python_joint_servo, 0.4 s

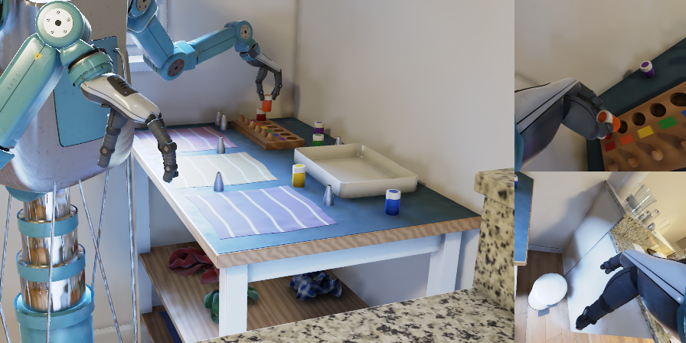R joints 24 31 -8 142 29 -114 31, 401 -249 214, 0 0 -100, 100 0 0, 96, tips 15 -12 123, 21 106 124, 4 106 125. L joints -11 47 73 66 38 -70 -12, 174 817 112, 1 -1 -100, -56 -83 0, 23, tips 14 -24 124, 21 -62 125, 4 -63 125. Torso joints 336. Base. Camera 928 -1029 508, -37 88 -31, 92 40 2
right.servo_j([0.424, 0.534, -0.135, 2.487, 0.498, -1.998, 0.548])
right.gripper.move(0.096)
right.move_thumb(0.015, -0.012, 0.123)
right.move_index(0.021, 0.106, 0.124)
right.move_middle(0.004, 0.106, 0.125)
left.servo_j([-0.190, 0.819, 1.272, 1.159, 0.661, -1.216, -0.205])
left.gripper.move(0.023)
left.move_thumb(0.014, -0.024, 0.124)
left.move_index(0.021, -0.062, 0.125)
left.move_middle(0.004, -0.063, 0.125)
torso.move(0.336)
base.move(0.000, 0.000, 0.000)

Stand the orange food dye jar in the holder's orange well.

left.servo_j([-0.166, 0.797, 1.236, 1.089, 0.653, -1.128, -0.240])
left.gripper.move(0.008)
left.move_thumb(0.016, -0.035, 0.121)
left.move_index(0.020, -0.053, 0.122)
left.move_middle(0.004, -0.061, 0.124)
